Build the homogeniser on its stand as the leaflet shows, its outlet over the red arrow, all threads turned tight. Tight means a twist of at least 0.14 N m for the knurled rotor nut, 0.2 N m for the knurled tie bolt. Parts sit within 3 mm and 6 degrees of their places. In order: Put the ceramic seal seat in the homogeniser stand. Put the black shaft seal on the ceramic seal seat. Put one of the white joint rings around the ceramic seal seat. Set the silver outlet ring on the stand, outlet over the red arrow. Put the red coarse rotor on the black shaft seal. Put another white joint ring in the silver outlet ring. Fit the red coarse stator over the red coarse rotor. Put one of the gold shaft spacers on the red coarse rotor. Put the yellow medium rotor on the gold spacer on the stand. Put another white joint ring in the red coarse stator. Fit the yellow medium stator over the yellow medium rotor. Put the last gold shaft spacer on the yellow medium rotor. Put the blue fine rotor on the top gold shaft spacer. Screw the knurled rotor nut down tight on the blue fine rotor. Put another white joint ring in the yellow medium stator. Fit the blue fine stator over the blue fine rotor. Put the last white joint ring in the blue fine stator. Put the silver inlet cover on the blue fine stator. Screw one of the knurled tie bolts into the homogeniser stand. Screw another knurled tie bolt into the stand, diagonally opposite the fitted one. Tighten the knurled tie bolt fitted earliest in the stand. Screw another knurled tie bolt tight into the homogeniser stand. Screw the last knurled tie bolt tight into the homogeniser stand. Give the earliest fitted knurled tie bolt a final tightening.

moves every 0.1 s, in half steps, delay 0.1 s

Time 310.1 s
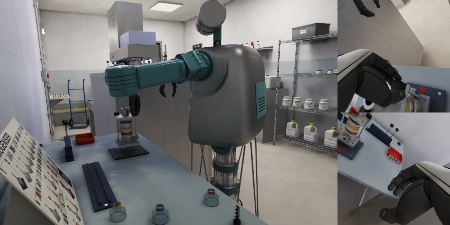C510 R499531599500600500402500482038t514520624i524573625m507573625e583490645 L457543515500600500456500410016t515468624i524437626m506437625e461505429

L501498502500624500500t501490497i499505498m500504498
L502498501500620500500t500501500i500499500m501499500
L502498501498546501500t500501500i500499500m501498500
L502498499498450501500t500501500i500498500m501498500
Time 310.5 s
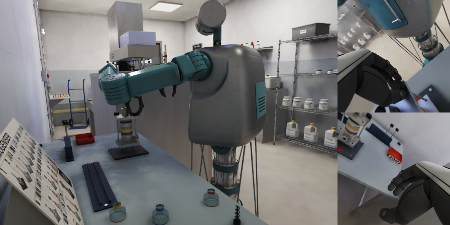C510 R499531599500600500402500482038t514520624i524573625m507573625e583490645 L457543516501600501404501471019t516471625i524436626m506436625e454510447

L501500496499392502500t499501500i500497500m500497500
L501500496501376502500
L500500500500378500500t500501499m500499500
L500500500500386500500t500502500
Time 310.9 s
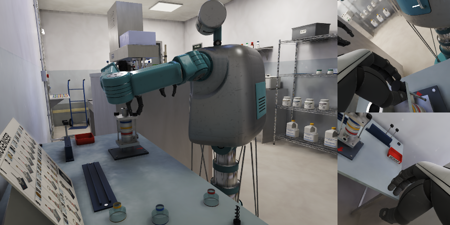C510 R499531599499600500402499481038t514520624i524573625m507573625e583490644 L457543515499600499448499414024t515472625i524433626m506434625e462505428

L502500499502392501500t500494500i500506500m500505500
L502500499502396501500t500495500
L502498501502412501500t500494500i500506500m500505500
L501498502502480499500t501493498i499503499m500503499
